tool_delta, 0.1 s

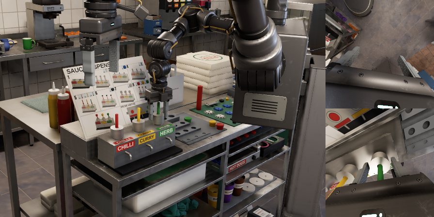R 0 603 1556, 0 100 0, 84 0 55, 62. L -124 223 824, 0 100 0, -30 0 -95, 110. Base. Camera 746, 1 34 94, 100 -3 0

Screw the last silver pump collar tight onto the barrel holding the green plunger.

R500500500500500438500 L500499500500500500500 B500500500
